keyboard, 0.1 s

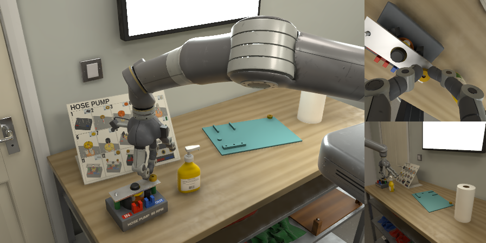R -107 585 829, 0 100 0, 33 0 94, 7, tips 0 -16 175, 30 123 159, 0 14 177, -30 122 159. Base. Camera 1535, -1 46 89, 100 1 0

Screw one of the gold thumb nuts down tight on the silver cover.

> z4
